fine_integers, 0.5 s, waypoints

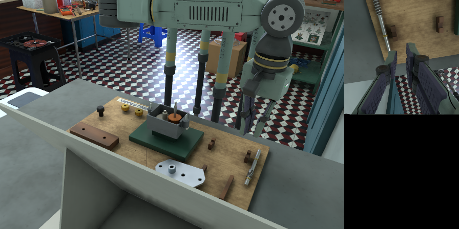R 469 462 83, 0 -1 -100, 9 -100 1, 14. Camera 967 666 437, -62 -56 -55, -69 72 5
46890,46232,8335,31310,1446,-43,1437

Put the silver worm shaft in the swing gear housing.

45194,48727,5163,31107,4362,-13,1438
